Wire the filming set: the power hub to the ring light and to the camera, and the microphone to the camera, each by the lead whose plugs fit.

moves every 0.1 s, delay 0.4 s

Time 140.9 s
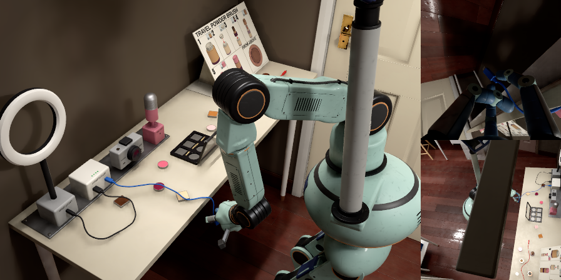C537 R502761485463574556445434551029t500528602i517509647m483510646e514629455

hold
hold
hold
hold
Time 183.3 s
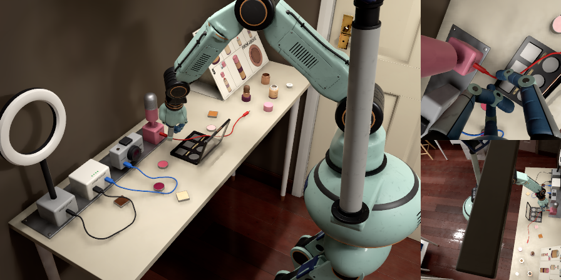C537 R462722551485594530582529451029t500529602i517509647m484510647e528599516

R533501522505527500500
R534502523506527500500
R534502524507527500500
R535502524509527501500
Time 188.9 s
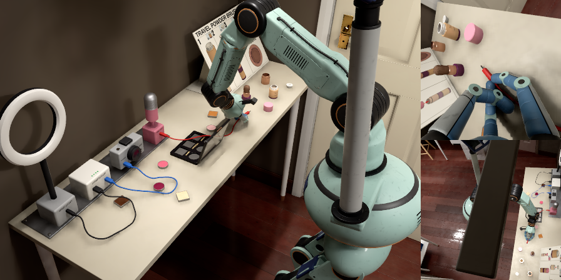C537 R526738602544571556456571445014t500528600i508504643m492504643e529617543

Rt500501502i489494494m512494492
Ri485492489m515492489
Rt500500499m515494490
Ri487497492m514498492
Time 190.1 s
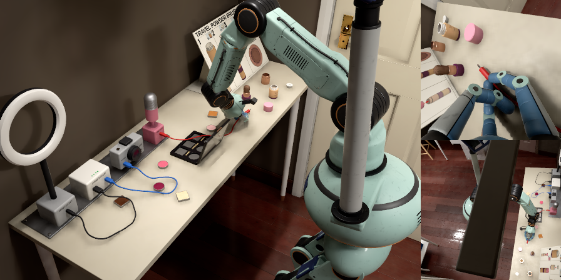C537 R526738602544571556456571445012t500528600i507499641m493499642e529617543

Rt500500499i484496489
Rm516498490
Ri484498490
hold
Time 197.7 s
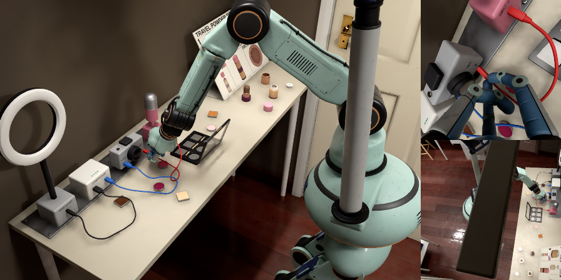C537 R446730528455583534575555463013t500528600i507498641m493497641e521604505

R497500502
hold
R498500502
hold
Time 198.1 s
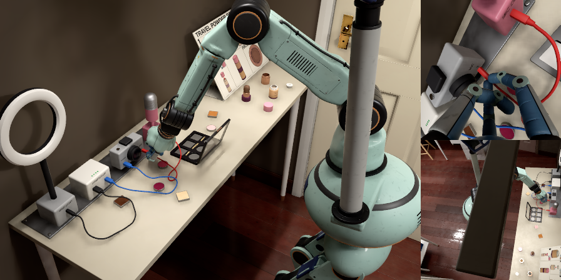C537 R445729529455583534575555463012t500528600i507499641m493498641e520605505

hold
hold
hold
hold
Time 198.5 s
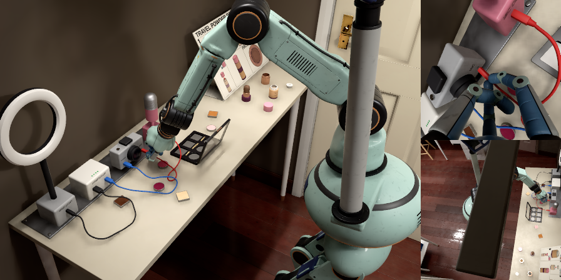C537 R445729529455583534575555463012t500528600i507500641m493499641e520605506

hold
hold
hold
R498500502
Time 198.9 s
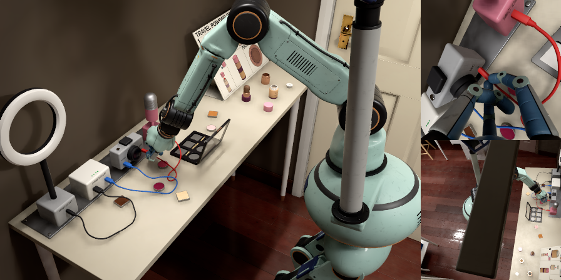C537 R445729529455583534575555463012t500528600i507500641m493499641e520605506

R496499504
R494498505
R492498506
R491498507500500500500m516494489
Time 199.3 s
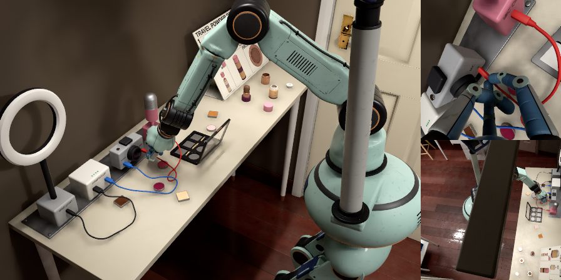C537 R445729529455583534575555463012t500528600i507500641m493499641e520605506

R490499508i484492489
R490500508m516491488
R492499507t500500501i485492489m517492489
Ri485491489
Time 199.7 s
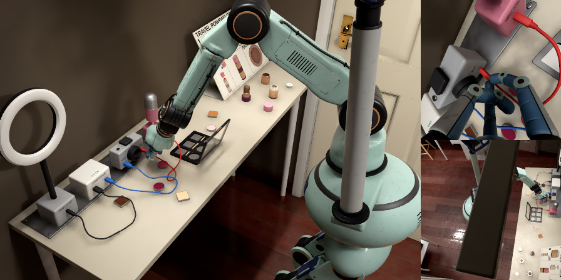C537 R444728530456583533575555463013t500528600i507503642m492503642e520605506

Rt500500502
hold
hold
hold
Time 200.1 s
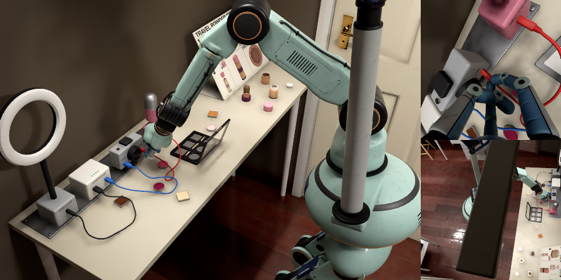C537 R443728531456584533575554463015t500528601i507505642m492505643e520605507

hold
R494501505
R497502503
R501503499
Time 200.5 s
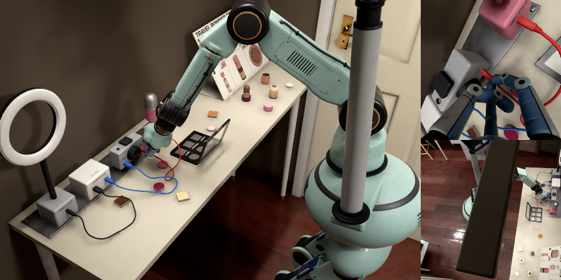C537 R443728531456584533575554463015t500528602i507506642m492505643e520605507

R504504497
R506503496
Ri484496490m516497490
R503500498i484500491m516500491
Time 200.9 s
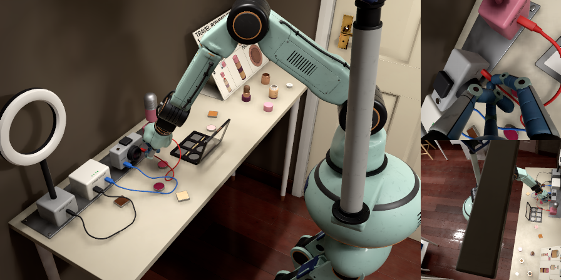C537 R443728531456583533575554463014t500528602i507504642m492504642e520605506

hold
hold
R502500499t500500498
Ri505503502m495503502
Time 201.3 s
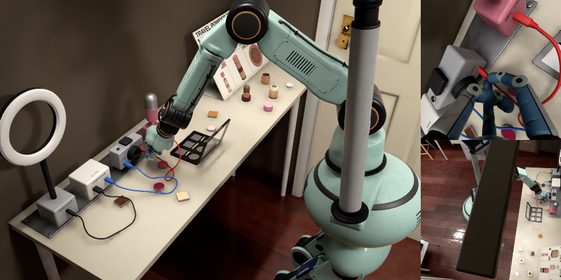C537 R444729530455583534575555463013t500528602i507497641m493497641e520605506

Ri508504499m493504499
Rm492504499
Ri509506501m491506501
Rt500500501i506508505m493508505
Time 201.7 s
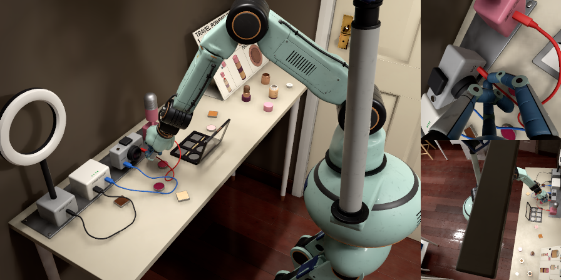C537 R445729530455583534575555463013t500528601i508498641m492497641e520605506

Ri502506505m498507505
Rt500500502i499504504
Rm501502502
Ri499501501m501501501
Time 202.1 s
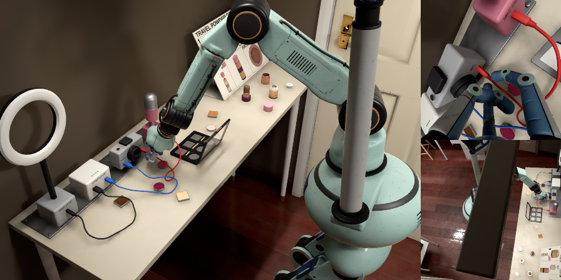C537 R445729529456583533575555463025t500528600i516503641m484503641e520605506

hold
hold
hold
hold
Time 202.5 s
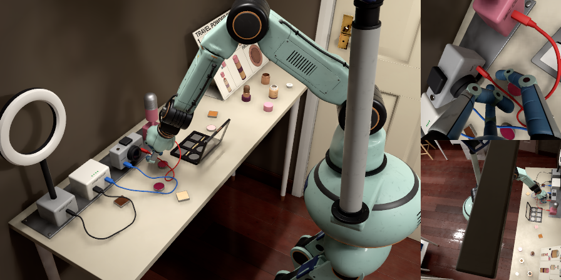C537 R445729529456583533575555463029t500528602i517509646m483509646e520605506

hold
hold
hold
hold
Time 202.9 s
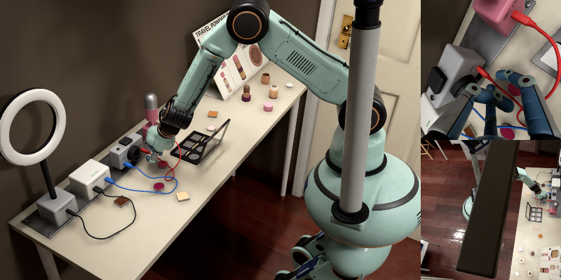C537 R445729529456583533575555463028t500528602i517509646m483509646e520605506

hold
hold
hold
hold
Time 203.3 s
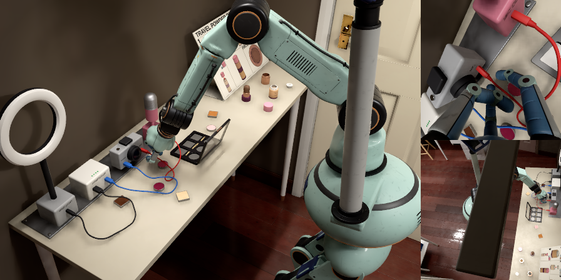C537 R445729529456583533575555463028t500528602i517509646m483509646e520605506

hold
hold
hold
hold
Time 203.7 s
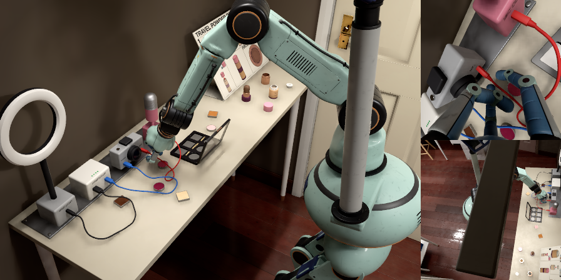C537 R445729529456583533575555463028t500528602i517509646m483509646e520605506

hold
hold
hold
hold
